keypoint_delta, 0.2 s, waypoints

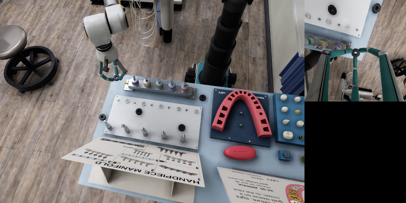R -221 782 526, -1 100 0, -89 0 45, 24, tips 0 -17 199, 16 10 199, -16 9 199. Base. Camera 868, -7 89 45, 100 8 0

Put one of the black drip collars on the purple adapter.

R561477500487501508512501492t500507498i490493497m510495497 B500500500
